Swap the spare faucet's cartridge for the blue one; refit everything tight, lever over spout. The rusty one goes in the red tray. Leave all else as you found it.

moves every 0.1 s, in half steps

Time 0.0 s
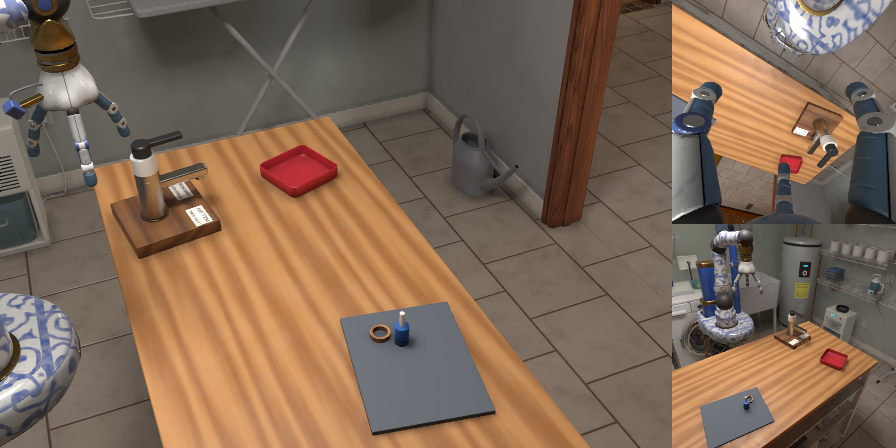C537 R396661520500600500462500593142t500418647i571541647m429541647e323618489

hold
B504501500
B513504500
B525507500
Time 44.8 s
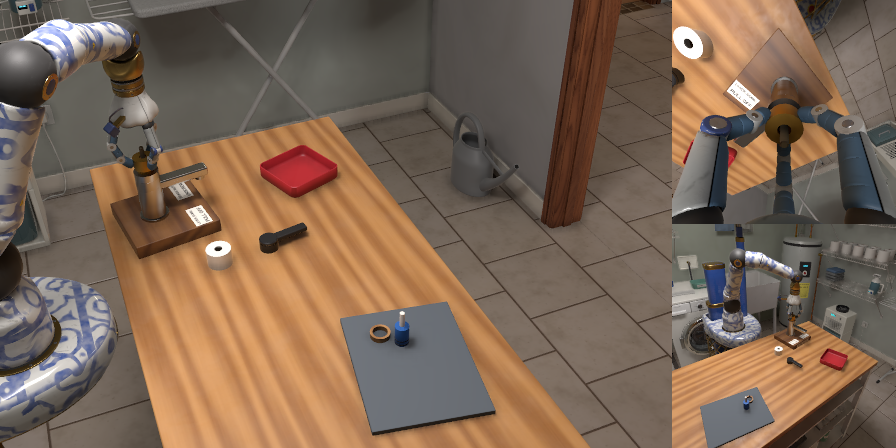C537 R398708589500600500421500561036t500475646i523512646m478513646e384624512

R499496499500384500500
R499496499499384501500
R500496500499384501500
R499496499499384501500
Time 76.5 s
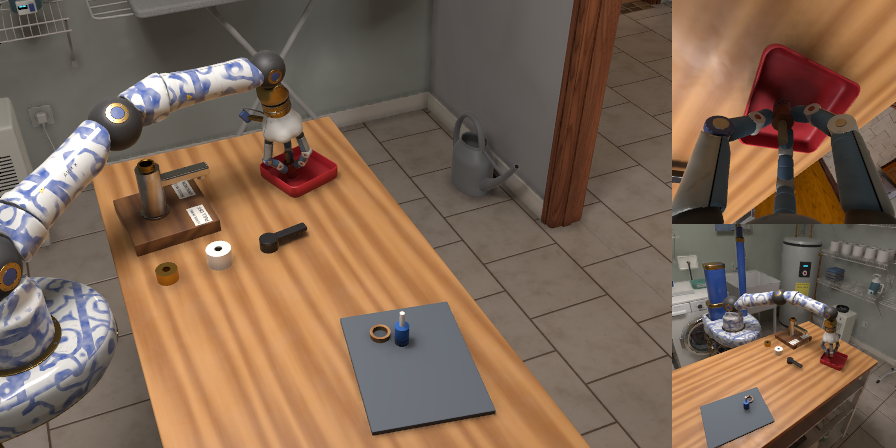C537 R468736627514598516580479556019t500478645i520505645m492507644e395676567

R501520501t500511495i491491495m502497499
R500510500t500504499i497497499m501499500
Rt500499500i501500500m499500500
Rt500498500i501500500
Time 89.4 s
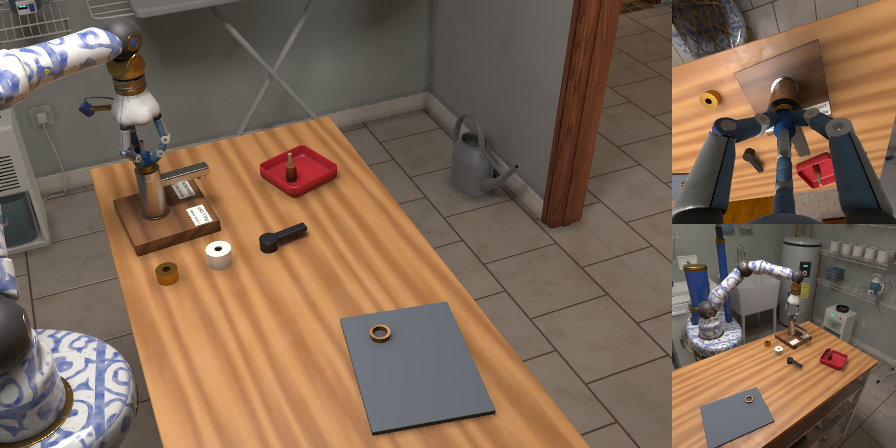C537 R398707590500600500539500592018t500484646i516509646m486509646e354645522

hold
Rt500512495i484491492m515491492
R500500500t500501500i499500500m501500500
Rt500499500i501500500m499500500
Rt500499500i501501500m499501500
Rt500498499i501501499m499501499
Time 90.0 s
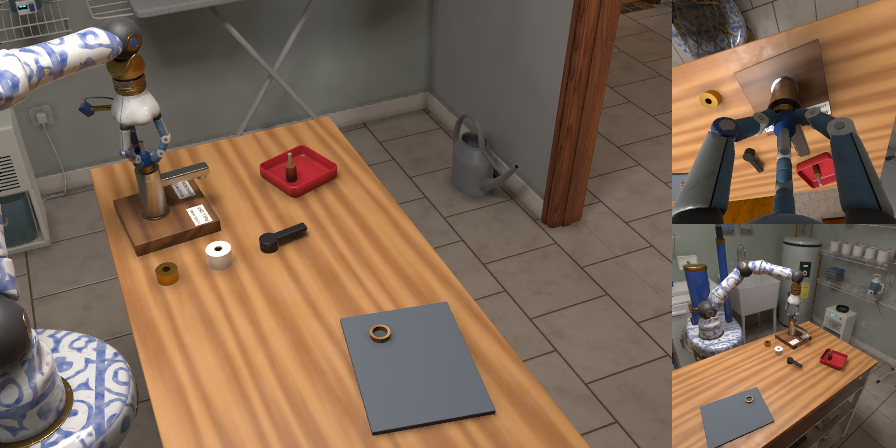C537 R398707590500600500539500592023t500481647i518510647m484510647e354645522

Rt500498499i502501499m498501499
Rt500496499i503501499m497502499
Rt500498500i502501500
Rt500498500m498501500
Rm499500501
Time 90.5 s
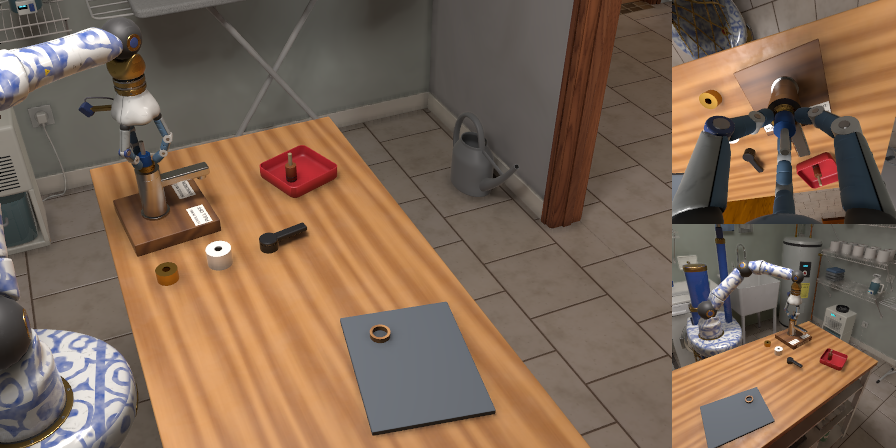C537 R398707590500600500539500592029t500478646i520511646m481512646e354645522

R500490500m499500501
R500472500t500499501
R500468500t500503500i496498500m504498500
R500480500t500504500
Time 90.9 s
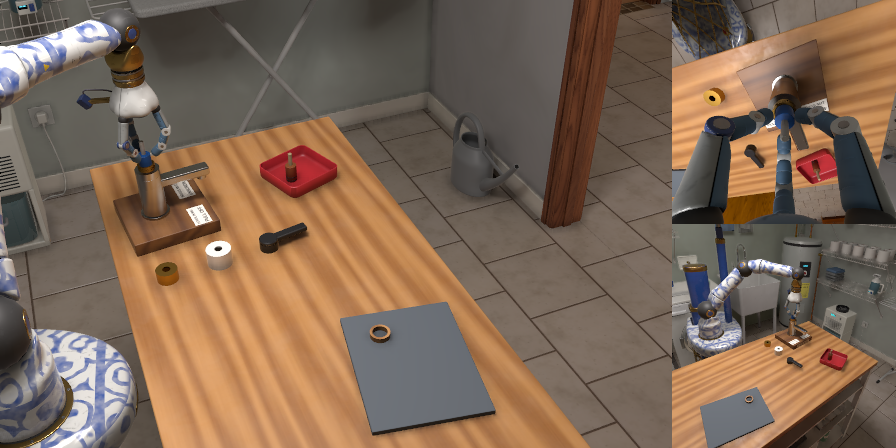C537 R398702590500600501539499592027t500478646i519511647m481511647e354644522

R501492501t500505500i496498500m504497500
R500494503t500504500i496498500m504497500
Rt500504500i496498500
Rt500507497i490494495m510494495
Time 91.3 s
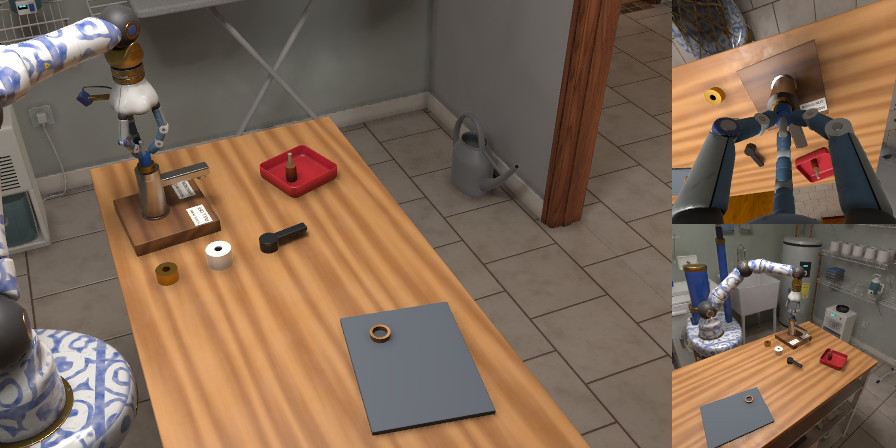C537 R398701591500600500539500592016t500484646i514508647m486508646e355644522

R500502500t500501500i498499500m502499500
R500510500t500506498i492495496m508495496
R500520500t500511495i486492492m514492492
R500528500
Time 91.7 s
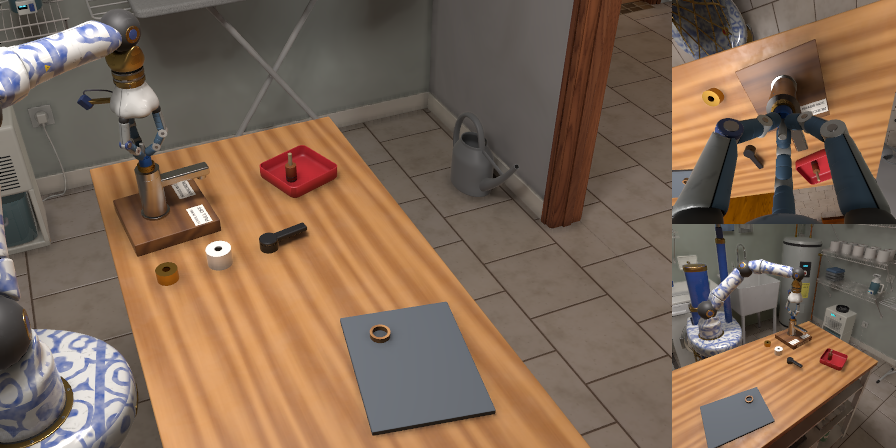C537 R398704591500600500539500592005t500487645i508504644m492504644e355645522

R500530500t500509496i491495495m509495495e500502503
R500526500t500506497i495497497m506497497
R500530500t500505498i496497498m505498498
Rt500504499m504498499
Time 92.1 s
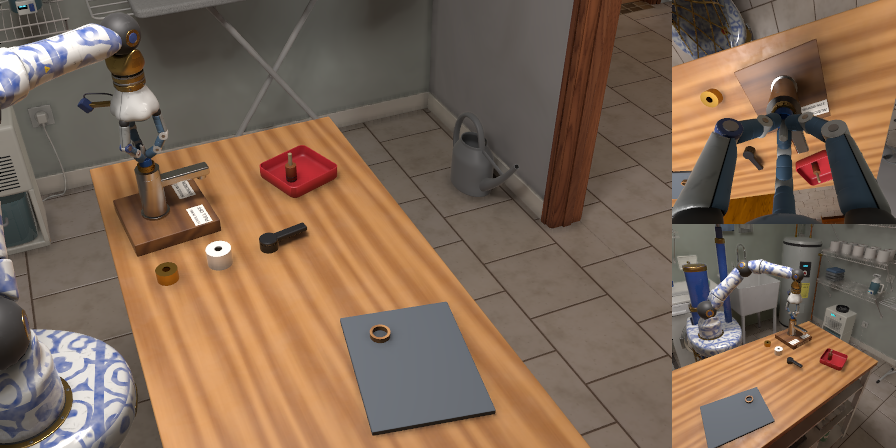C537 R398705591500600501539499592005t500488644i508506643m492505643e355644522

R501522501t500507498i493495497m508495497
R501508501t500510496i489492494m511493494
R501500501t500505498i494496497m506496497
Rt500500499i500500499m500500499
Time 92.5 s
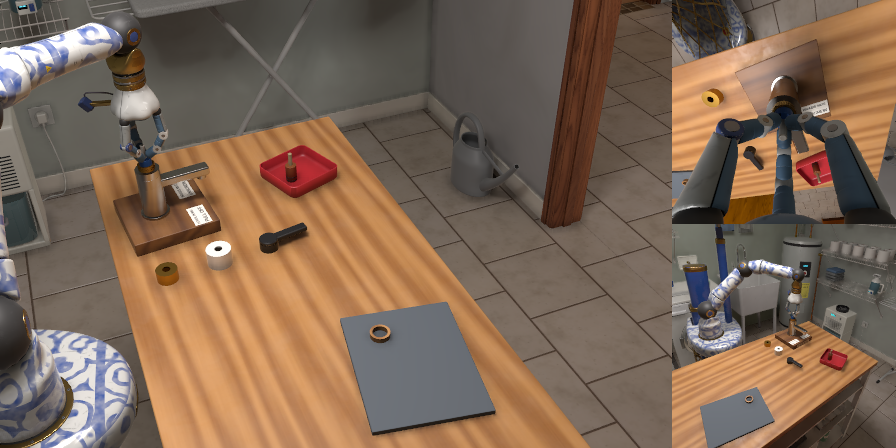C537 R398705591500600500539500592005t500488645i508505644m492505644e355645522

R501500501500500500500t500499499i501501499m499501499
Rt500498500i502501500m499501500
R500500500t500498500i502501500m498501500
Rt500497500i502502500m498502500
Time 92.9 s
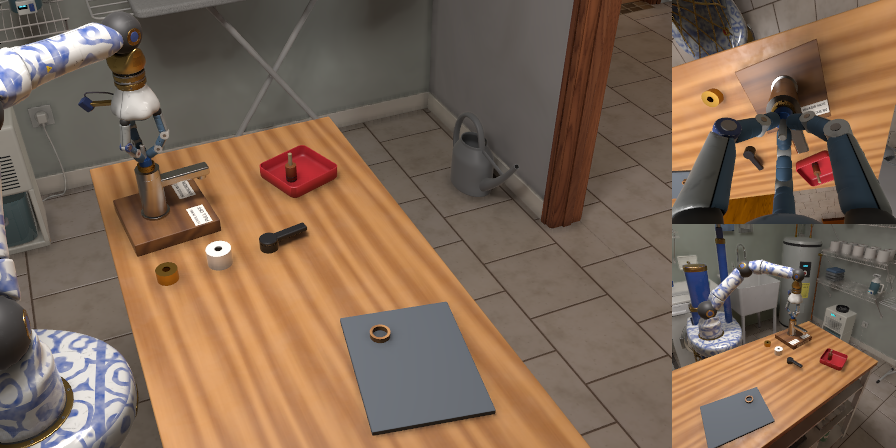C537 R398705591500600500539500592009t500486645i510506643m490506643e355645522

R500500500t500492501i508505502m492505502
Ri509505503m491505503
Rt500494501i509504503m491505503
Rt500497501
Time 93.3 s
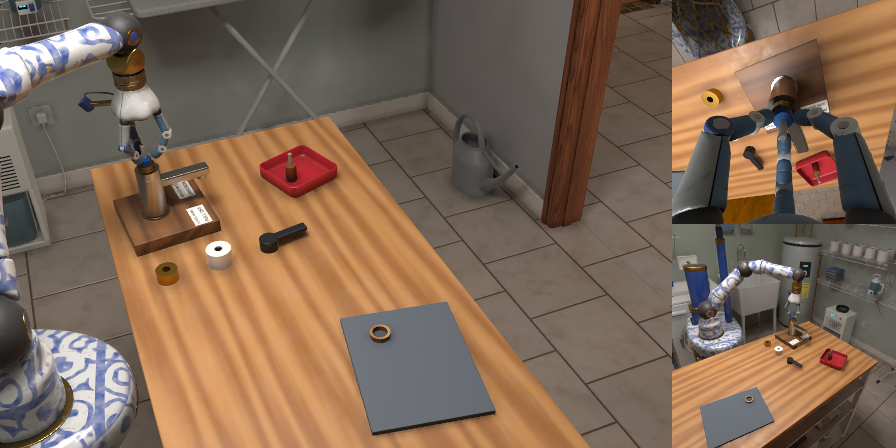C537 R398705591500600500539500592028t500478646i519511646m482511646e355645522

Rt500498501
hold
hold
R500488500500486500500t500494500i506503500m494503500
R500472500500472500500t500488500i510506500m490506500
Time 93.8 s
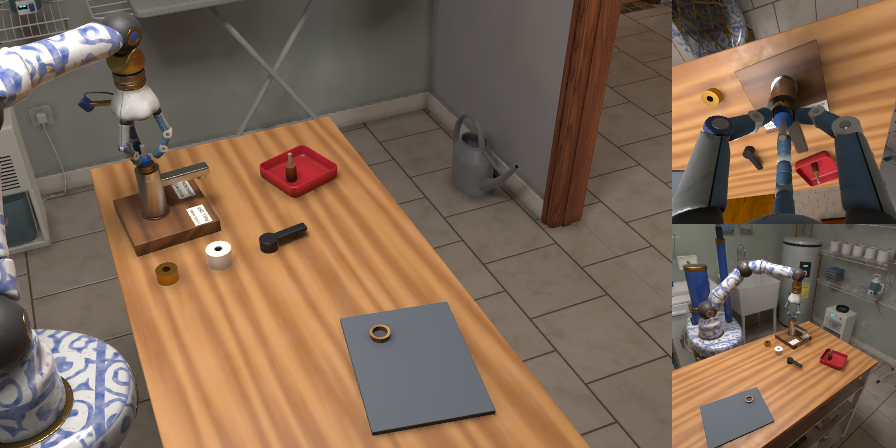C537 R398704591500600500536500593033t500475647i521512646m479512646e355644522

R501452499500466500500t500487500i511507500m489506500
R503442494500466500500
R505452480500464500500
R510470460500464500500
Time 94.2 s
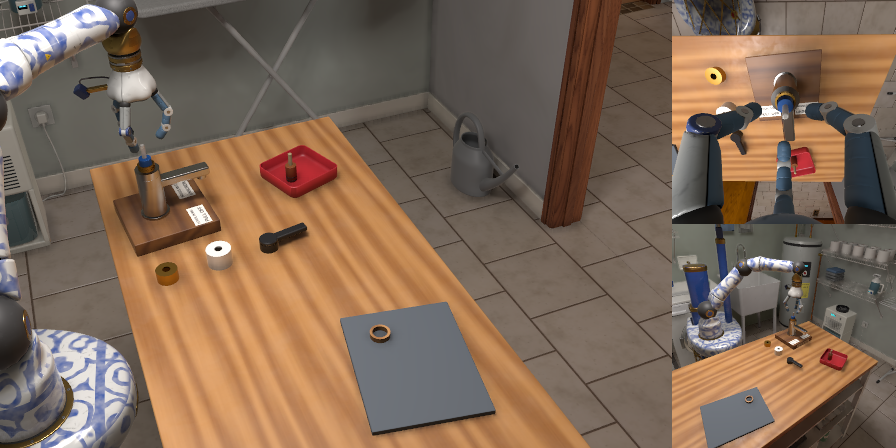C537 R398694589500600500512500599057t500463647i531519646m469518646e358641520

R517488434499464501500
R526500413499466501500
R530506400500466500500e503440416
R529510394500466500500e512440407
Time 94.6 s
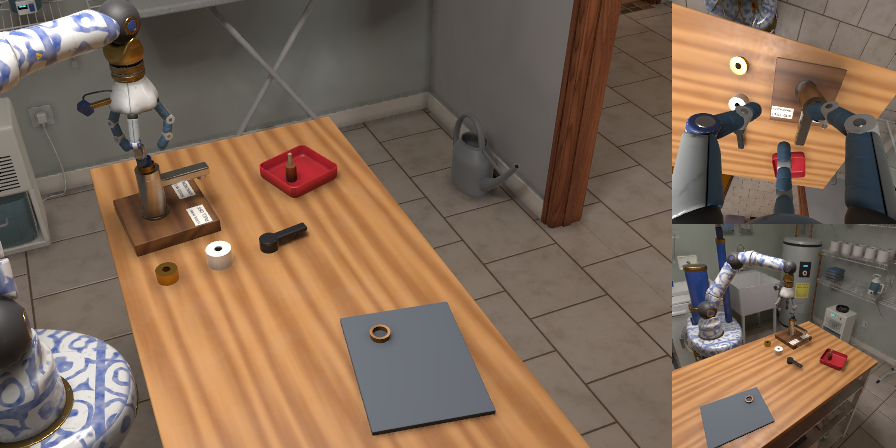C537 R403693573500600501486499599058t500462647i532519646m468518646e357631506

R528522395500464500500
R527536400497464500500
R525558414497466500500
R518578433499466499500
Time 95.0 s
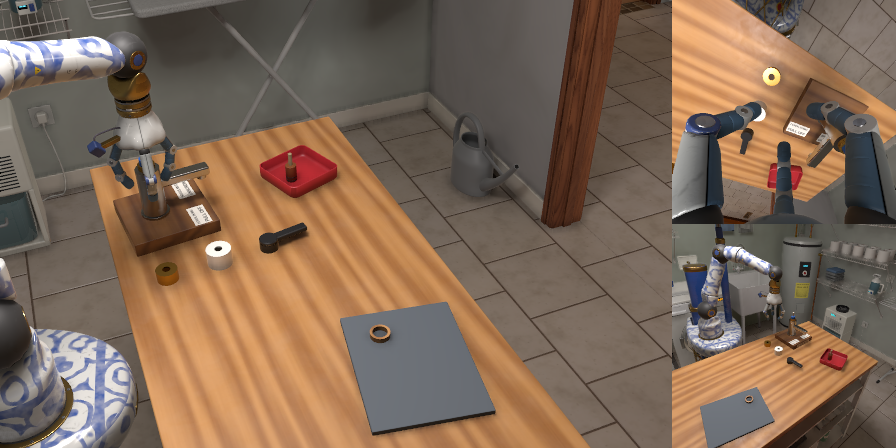C537 R409701553499600500462499592058t500462647i532519646m468518646e361622490

R512596457500466500500
R506604476500466500500
R504602490499466499500e503516541
R501594496499466499500
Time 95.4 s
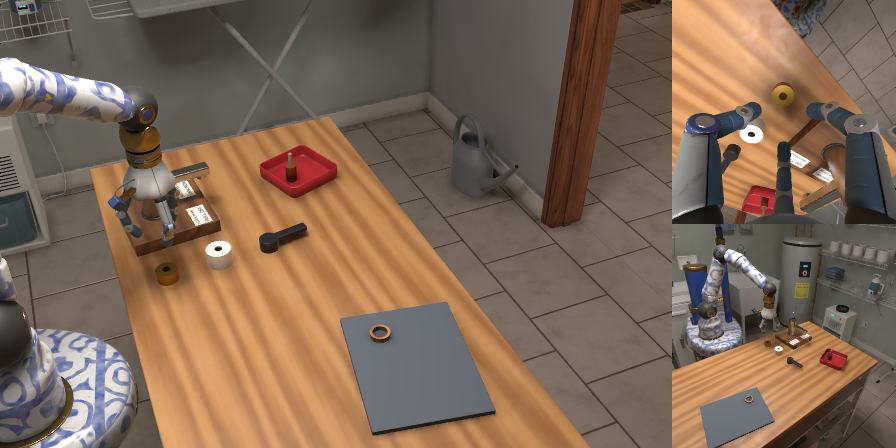C537 R411722547500600500440500580058t500462647i532519646m468518646e362623493

R500578497500466500500
R500562497501464501500e496518540
R500542500501464501500e496514529
R500528500501468499500e497510519
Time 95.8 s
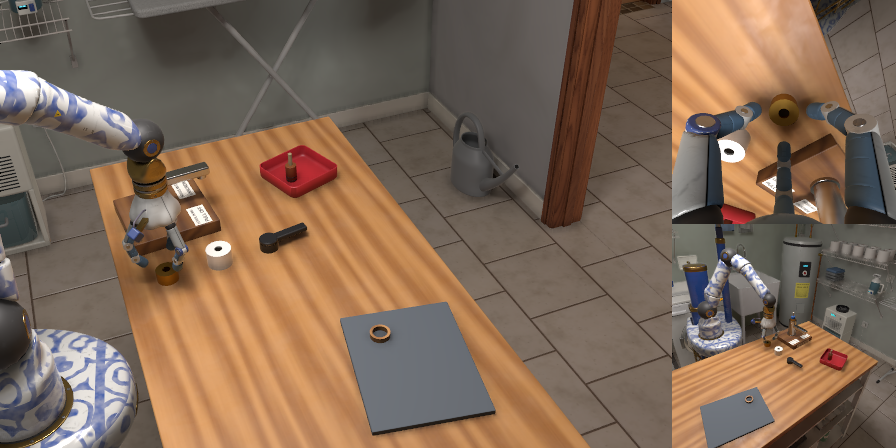C537 R411736547500600500421500562058t500462647i532519646m468518646e362627501

R500514500501480499500e498506509
hold
hold
hold
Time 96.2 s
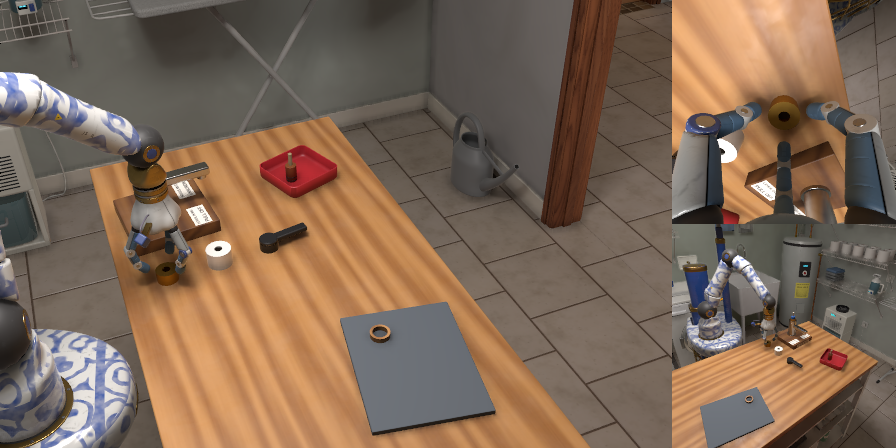C537 R411738547500600500416500555058t500462647i532519646m468518646e362628502

R500508500t500501500i500499500
R500518500t500505499i495496499m505497499e494512519
R500526500t500502500i499499500m501499500e490518526
R500528500t500503500i497498500m503498500e493516526
